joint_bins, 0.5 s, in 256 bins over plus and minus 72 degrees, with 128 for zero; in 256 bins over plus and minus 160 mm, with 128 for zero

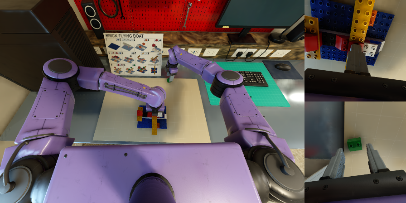R joints 80 16 81 48 64 90 83, 639 -149 60, 0 0 -100, -97 -23 0, 48. L joints 93 14 69 114 -72 -83 -60, 336 -22 86, 1 -1 -100, -6 -100 0, 0. Torso joints 839. Base. Head -1 63. Camera 110 0 685, 45 -1 -89, -2 -100 0

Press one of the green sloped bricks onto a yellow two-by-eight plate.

124 126 128 125 127 123 131 130 131 129 131 131 133 125 129 3 128 128 128 128 128 128
